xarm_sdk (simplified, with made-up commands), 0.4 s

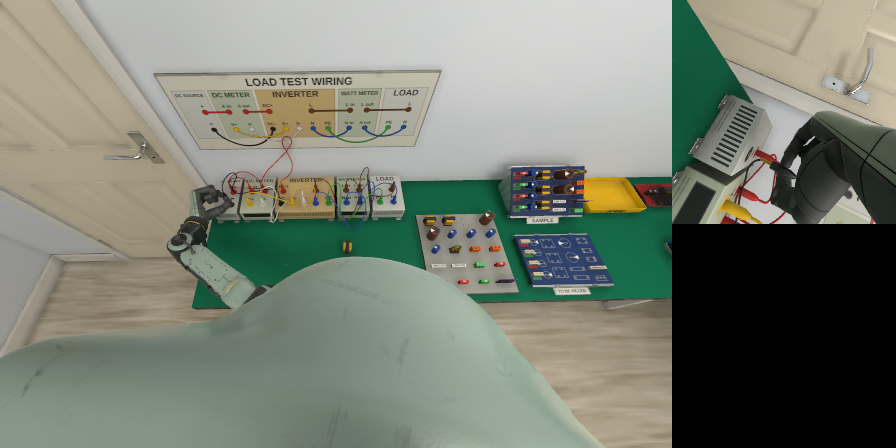R 512 530 113, 88 -39 -29, 40 92 -1, 0, tips 23 44 128, 25 67 131, 8 55 75, -14 52 67. Base. Head 15 61. Camera 93 17 884, 46 12 -88, 26 -97 0
arm.set_servo_cartesian([511.9, 529.8, 113.3, -178.3, 73.1, 157.9])
arm.set_gripper_position(0)
arm.move_thumb(23.1, 44.0, 128.3)
arm.move_index(25.3, 67.0, 130.5)
arm.move_middle(8.0, 54.7, 74.8)
arm.move_ring(-14.2, 52.3, 66.5)
base.move(0.0, 0.0, 0.0)
head.move(15.1, 61.4)

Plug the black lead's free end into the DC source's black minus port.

arm.set_servo_cartesian([513.1, 531.0, 97.4, -172.1, 76.0, 163.8])
arm.move_thumb(25.1, 53.1, 124.3)
arm.move_index(26.4, 58.0, 125.5)
arm.move_middle(8.0, 53.7, 75.8)
arm.move_ring(-14.2, 52.3, 67.5)
head.move(15.2, 61.4)
